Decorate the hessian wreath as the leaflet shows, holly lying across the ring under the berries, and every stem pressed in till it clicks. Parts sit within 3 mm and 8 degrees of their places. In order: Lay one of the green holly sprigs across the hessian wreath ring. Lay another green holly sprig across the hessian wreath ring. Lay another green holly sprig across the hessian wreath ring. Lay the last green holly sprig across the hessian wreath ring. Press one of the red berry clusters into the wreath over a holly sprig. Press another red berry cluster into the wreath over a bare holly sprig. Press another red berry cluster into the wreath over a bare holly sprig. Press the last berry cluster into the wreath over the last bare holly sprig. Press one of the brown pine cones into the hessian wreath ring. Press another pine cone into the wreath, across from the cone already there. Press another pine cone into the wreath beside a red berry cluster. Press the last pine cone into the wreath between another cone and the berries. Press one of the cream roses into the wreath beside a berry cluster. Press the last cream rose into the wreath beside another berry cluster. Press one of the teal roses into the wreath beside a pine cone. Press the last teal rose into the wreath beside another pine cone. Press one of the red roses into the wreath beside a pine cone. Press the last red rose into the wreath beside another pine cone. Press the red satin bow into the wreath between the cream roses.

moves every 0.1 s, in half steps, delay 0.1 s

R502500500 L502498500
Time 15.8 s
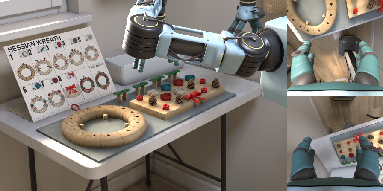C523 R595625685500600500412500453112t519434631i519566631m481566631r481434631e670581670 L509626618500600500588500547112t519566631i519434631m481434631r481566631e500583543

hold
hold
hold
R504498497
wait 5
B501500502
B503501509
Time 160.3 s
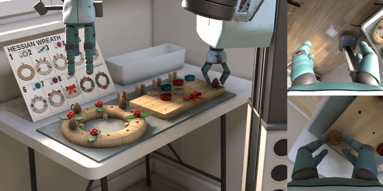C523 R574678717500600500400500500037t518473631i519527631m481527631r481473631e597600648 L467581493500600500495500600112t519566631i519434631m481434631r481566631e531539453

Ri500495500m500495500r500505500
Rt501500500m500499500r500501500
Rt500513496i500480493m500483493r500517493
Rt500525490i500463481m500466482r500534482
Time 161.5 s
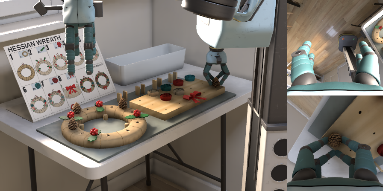C523 R573676717500600500400500500026t518479630i519521631m481505626r481495626e597599648 L467581493500600500495500600112t519566631i519434631m481434631r481566631e531539453

R491426496i500467483m500485491r500515491
R464416485t500520493i500468484m500486492r500514492
R433420471i500468485
R401444457t500519493i500469485m500487493r500513493e492512491
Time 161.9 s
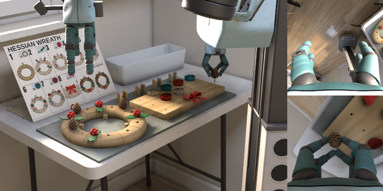C523 R569664715500600501400500500026t518478630i519521631m481505626r481495626e600597646 L467581493500600500495500600112t519566631i519434631m481434631r481566631e531539453

R381470447498500502500e476526495
R370490443t500519494i500470486m500488493
R366498441
R366498441r500512493
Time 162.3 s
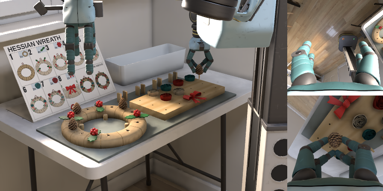C523 R552661707500600500400500500026t518478630i519521631m481505626r481495626e598600645 L467581493500600500495500600112t519566631i519434631m481434631r481566631e531539453

R366498441t500518494m500488494r500512494
R367498439t500517494i500472487m500489494r500511494
R366498441i500473488m500490495r500510495
R368500441m500491495r500509495
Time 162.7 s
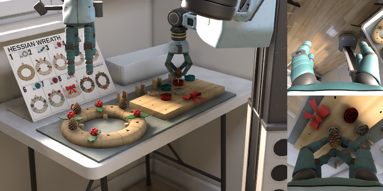C523 R531661698500600500400500500027t518478631i519521631m481505626r481494626e590606648 L467582493500600500495500600112t519566631i519434631m481434631r481566631e531539453

R366500441t500516495i500474489m500491496
R368500441r500509496e411540516
R368498441
R368496441m500492496r500508496
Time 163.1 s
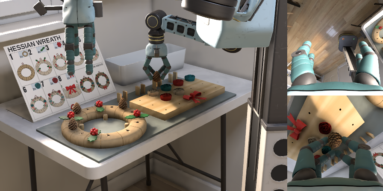C523 R506661687500600500400500500027t518478631i519521631m481506627r481494627e574614652 L467582493500600500495500600112t519566631i519434631m481434631r481566631e531539453

R368498441t500515495i500475490
R368498441m500493496
R368498441499500504500i500476490r500507496
R370496441
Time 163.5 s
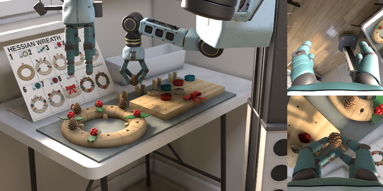C523 R487661679500600500400500500027t518478631i519521631m481506627r481494627e561617654 L467582493500600500495500600112t519566631i519434631m481434631r481566631e531539453

R370498441
R370498441
R370498443
R381500447i500475489m500492496r500508496
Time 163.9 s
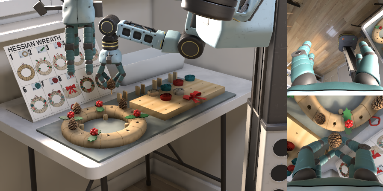C523 R466661669500600500400500500027t518478631i519521631m481506626r481494627e543618653 L467582493500600500495500600112t519566631i519434631m481434631r481566631e531539452

R397502454
R421506463
R443506473
R470506484
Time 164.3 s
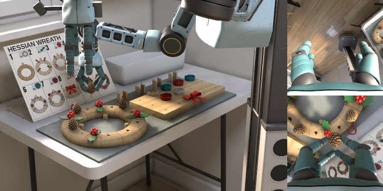C523 R450661662500600500400500500027t518478631i519521631m481506626r481494627e526615650 L467582493500600500495500600112t519566631i519434631m481434631r481566631e531539452

hold
R498500498
hold
hold
R502512498
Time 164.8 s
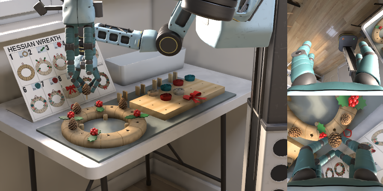C523 R447662660499600500400499500027t518478631i519521631m481506626r481494627e523614649 L467582493500600500495500600112t519566631i519434631m481434631r481566631e531539452

R503522493
R502534491
R502536491
R503534495
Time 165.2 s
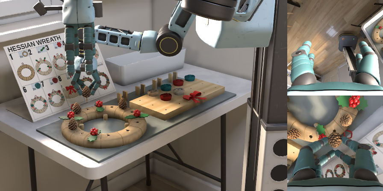C523 R447665659499600500400499500027t518478631i519521631m481506626r481494627e523614648 L467582493500600500495500600112t519566631i519434631m481434631r481566631e531539452

R504532497
R502530500500500502500
R502528500t500519493i500470486m500487493r500513493
R502528502t500529487i500457473m500475482r500526482
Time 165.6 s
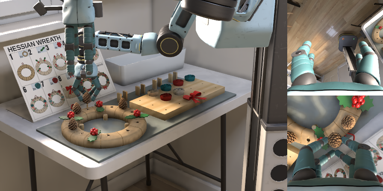C523 R447671659499600500400499500027t518478631i519521631m481506626r481494627e523615648 L467582493500600500495500600112t519566631i519434631m481434631r481566631e531539452

R502530502t500533483i500453466m500470476r500530476
R502530502t501534483i500452465m500470476r500531476
R502530500t501533483r500530476
R502526500
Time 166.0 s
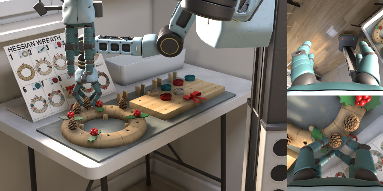C523 R447676659498600500400498500026t518479630i519521631m481505626r481495626e523615647 L467582493500600500495500600112t519566631i519434631m481434631r481566631e531539452

R502524500
hold
hold
hold
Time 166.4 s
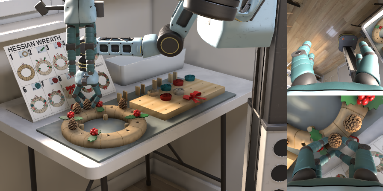C523 R447677659498600499400498500025t519479630i519521631m481505626r481495626e523614647 L468581493500600500495500600112t519566631i519434631m481434631r481566631e531539453

hold
R502510500
R502500500t500526488i500461478m500476483r500524483
R502496500t500509497i500485495m500491495r500509495
R502496500t500499500i500501500m500501500r500499500
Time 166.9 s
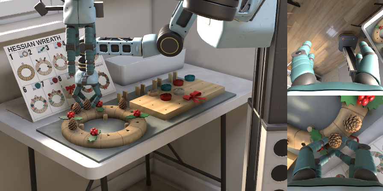C523 R447677659498600499400498500025t519479630i519521631m481505626r481495626e523614647 L467582493500600500495500600112t519566631i519434631m481434631r481566631e531539453

R502492500t500497500i500503500m500503500r500497500
R502488500t500497500i500505500m500504500r500496500
R502478500500498500500
R504466501500496500500i500501500
